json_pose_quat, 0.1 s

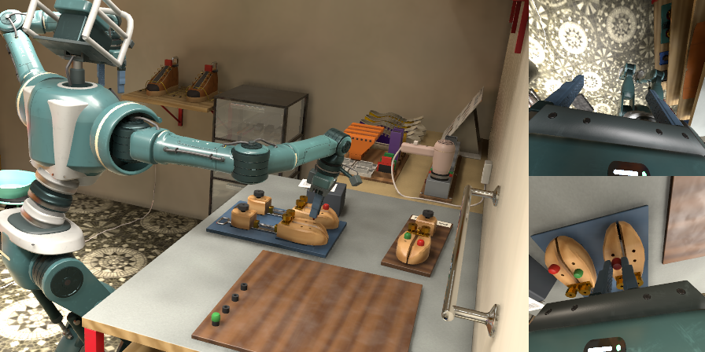R 471 -482 97, -8 16 -98, -90 -44 0, 17. L 301 289 316, 0 0 -100, 0 -100 0, 110. Base. Camera -756 -1481 728, 68 66 -32, 72 -69 7
{"right": {"position": [0.471, -0.482, 0.097], "rotation": [0.045, -0.845, 0.528, 0.077], "gripper": 0.017}, "left": {"position": [0.301, 0.289, 0.316], "rotation": [0.000, 1.000, 0.000, 0.000], "gripper": 0.110}, "base": [0.000, 0.000, 0.000]}

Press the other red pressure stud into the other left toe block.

{"right": {"position": [0.475, -0.481, 0.090], "rotation": [0.046, -0.845, 0.528, 0.075], "gripper": 0.008}, "left": {"position": [0.301, 0.288, 0.316]}}
